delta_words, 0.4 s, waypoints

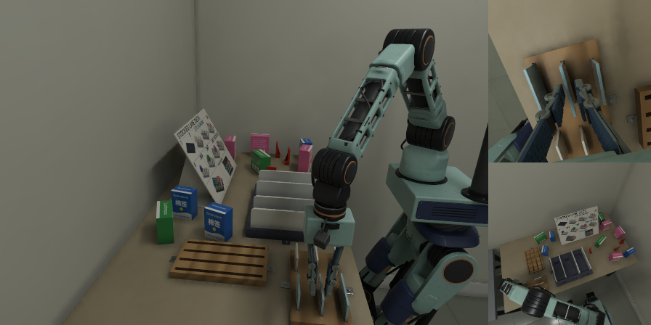R 181 524 631, 0 100 0, -99 0 11, 20. Base. Camera 570, 1 35 94, 100 -2 0

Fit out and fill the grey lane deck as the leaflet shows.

R down 8 tipaway 0 B500500500
